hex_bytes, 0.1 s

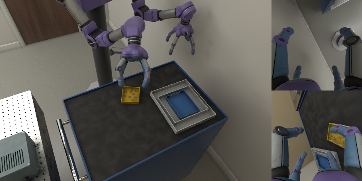R -1 679 619, -2 64 -77, 72 54 43, 126, tips 0 -73 179, 73 0 179, 0 73 179, -72 0 179. L 331 865 1160, 0 100 0, -68 0 -73, 195, tips 0 110 179, 110 0 179, 0 -110 179, -110 0 179. Camera 1756, 1 76 65, 100 -2 0

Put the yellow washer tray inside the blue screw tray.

8257EB8068058098065BA800800800800800800800800800800800800800800800800800800000800800800800800800800800800800800800
